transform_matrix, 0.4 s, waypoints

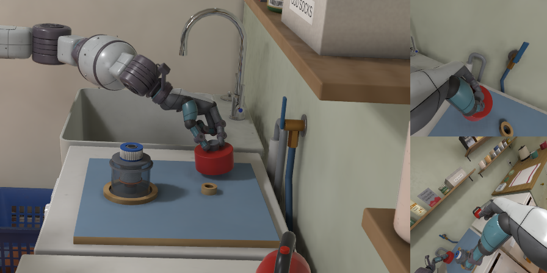R 482 -461 1226, 75 58 -32, 60 -80 -4, 119, tips 21 -14 152, 30 130 154, 6 130 155. L 1052 -46 958, 44 -53 -73, -77 -64 1, 11, tips 19 -34 153, 25 -79 155, 9 -54 86. Camera 1003 -1691 1561, 2 94 -34, 100 1 7
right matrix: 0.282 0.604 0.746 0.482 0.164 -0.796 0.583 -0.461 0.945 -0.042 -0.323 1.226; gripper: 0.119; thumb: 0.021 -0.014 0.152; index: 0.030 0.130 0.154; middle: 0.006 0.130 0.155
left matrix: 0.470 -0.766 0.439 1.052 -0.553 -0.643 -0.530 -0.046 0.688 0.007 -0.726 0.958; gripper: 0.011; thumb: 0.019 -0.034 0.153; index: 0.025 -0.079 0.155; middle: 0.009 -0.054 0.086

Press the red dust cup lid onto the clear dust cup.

right matrix: 0.282 0.604 0.746 0.481 0.163 -0.796 0.583 -0.461 0.945 -0.042 -0.323 1.226
left matrix: 0.462 -0.770 0.440 1.008 -0.556 -0.639 -0.532 -0.081 0.690 0.001 -0.723 1.028; gripper: 0.000; thumb: 0.025 -0.062 0.144; index: 0.028 -0.053 0.145; middle: 0.009 -0.053 0.080
